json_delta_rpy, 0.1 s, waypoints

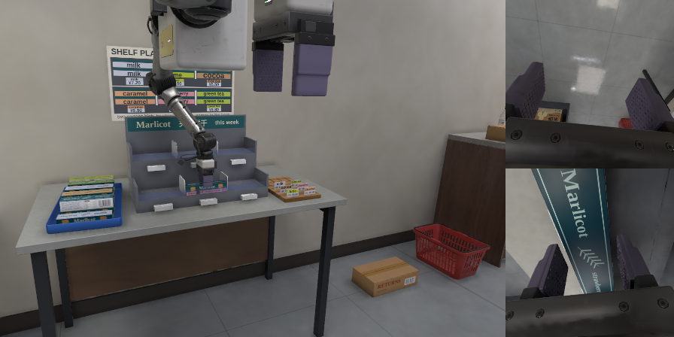R -117 -385 95, 0 0 -100, 4 -100 0, 58. L 48 623 525, 0 0 -100, 0 -100 0, 94. Base. Camera 245 996 529, -37 -89 -25, -92 38 3

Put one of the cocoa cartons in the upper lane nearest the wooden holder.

{"right": {"position": {"x": 0.0, "y": 0.0, "z": 20.0}, "rotation": {"roll": -0.1, "pitch": -0.1, "yaw": -0.8}}, "left": {"position": {"x": -0.1, "y": 0.0, "z": -0.5}}, "base": {"forward": 0.0, "left": -0.1, "turn_left": 0.0}}
